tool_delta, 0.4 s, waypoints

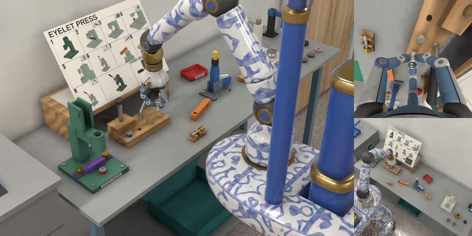R -90 925 1458, 3 99 10, -61 -6 79, 19, tips 0 -18 146, 14 8 146, -16 9 146. Base. Camera 1033, -1 56 83, 100 2 0

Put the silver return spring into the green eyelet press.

R610423407493501501485t500510496i487493493m513493493 B500500500
